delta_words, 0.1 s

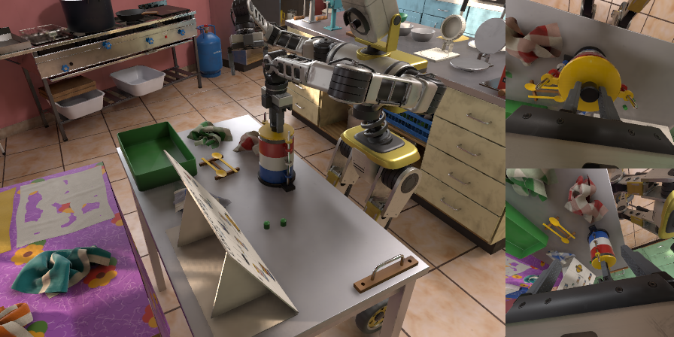R -25 449 1295, 9 91 -41, 98 0 22, 110. L 57 561 1077, 1 100 0, 46 0 -89, 31. Base. Camera 757, -2 56 83, 100 4 0

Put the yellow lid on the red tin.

R right 0 L down 5 close 31
